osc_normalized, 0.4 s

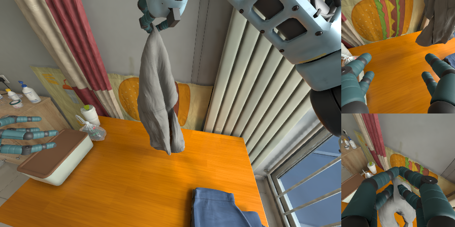R 546 120 719, 72 52 -46, 58 -81 0, 0, tips 19 -3 131, 19 6 132, -19 4 131, -19 -12 132. L 331 417 471, 75 -34 -57, -41 -91 0, 90, tips 19 53 131, 19 -53 131, -19 -53 131, -19 53 131. Base. Head 8 40. Camera 137 14 748, 76 11 -64, 14 -99 0

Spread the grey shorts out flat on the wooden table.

[0.000, 0.000, 0.000, 0.000, 0.000, 0.000, 1.00, 0.000, 0.000, 0.000, 0.000, 0.000, 0.000, 0.000, 0.000, 0.000, 0.000, 0.000, 0.000, 0.000, 0.000, 0.000, 0.000, 0.000, 0.000, -0.61, 0.000, 0.000, 0.000, 0.000, 0.000, 0.000, 0.000, 0.000, 0.000, 0.000, 0.000, 0.000, 0.000, 0.000, 0.000, 0.000, 0.000]
